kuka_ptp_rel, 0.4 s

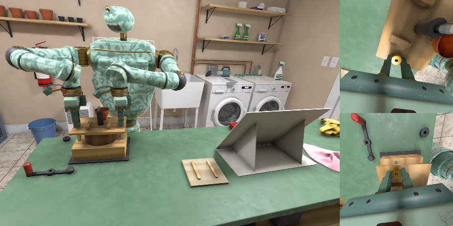R joints 101 38 -96 99 -120 103 109, 496 -171 154, 0 0 -100, -98 -18 0, 27. L joints 85 9 -74 84 121 -127 -143, 494 5 154, 0 0 -100, -98 -18 0, 25. Torso joints 313. Base. Camera 1195 81 493, -90 18 -39, 17 98 6

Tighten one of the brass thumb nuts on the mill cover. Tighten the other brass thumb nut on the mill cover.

R: PTP_REL {A1 1.26, A2 -0.05, A3 -1.27, A4 0.26, A5 1.19, A6 -0.92, A7 -10.96}
R: GRIP(39.6)
L: PTP_REL {A1 1.87, A2 0.29, A3 -2.11, A4 -0.11, A5 0.65, A6 2.43, A7 10.59}
L: GRIP(40.0)
